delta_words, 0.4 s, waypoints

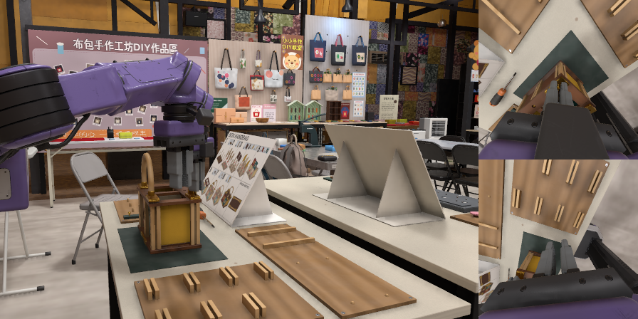R -118 153 792, 0 100 0, -63 0 -77, 15. L -109 206 1000, 0 100 0, -56 0 -83, 8. Base. Camera 363, 0 14 99, 100 0 0

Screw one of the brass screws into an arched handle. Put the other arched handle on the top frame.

R right 1 L right 3 down 2 near 3 tipaway 0 close 8 B500500500
